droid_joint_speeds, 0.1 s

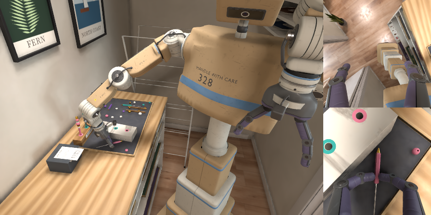R joints 59 32 -119 26 -61 33 24, 293 -471 8, -32 13 -94, 37 93 0, 6, tips 0 -12 130, 0 10 130. L joints 145 29 -112 107 -83 46 -108, 334 237 496, 0 0 -100, 0 -100 0, 126, tips 0 75 146, 0 -74 147. Torso joints 710. Base. Camera 758 264 806, -65 -53 -54, -65 76 4

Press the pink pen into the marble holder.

[0.13, 0.67, 1.09, 1.18, -0.45, -1.29, -0.03, 1.00, 0.000, 0.000, 0.000, 0.000, -0.010, 0.005, 0.00, 0.00, 0.01, 0.01, 0.00, 0.00, 0.01, 0.00, 0.000, 0.000, 0.000, 0.000, 0.000, 0.000, 0.000, 0.000, 0.000, 0.00]
